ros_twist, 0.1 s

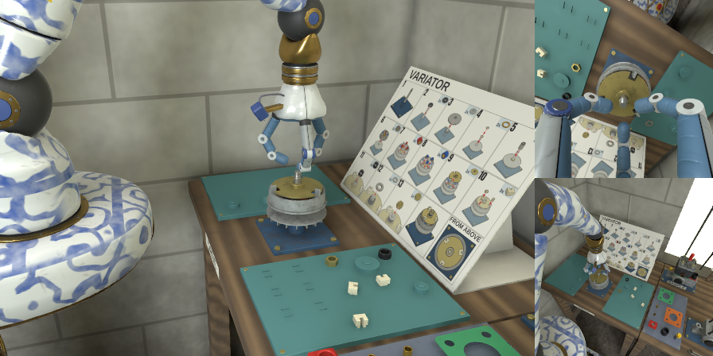R 489 59 939, 0 -1 -100, 8 100 -1, 33, tips 0 -25 132, 21 12 132, -21 12 132. Base. Camera 205 -702 1265, 26 88 -40, 96 -29 0

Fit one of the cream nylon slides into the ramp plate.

twist: {linear: {x: 0.000, y: -0.004, z: 0.005}, angular: {x: 0.00, y: 0.00, z: 0.00}}
gripper: {position: 0.034}
thumb: {thumb_x: 0.000, thumb_y: 0.000, thumb_z: 0.000}
index: {index_x: 0.000, index_y: 0.000, index_z: 0.000}
middle: {middle_x: 0.000, middle_y: 0.000, middle_z: 0.000}
cmd_vel: {linear: {x: 0.000, y: 0.000}, angular: {z: 0.00}}
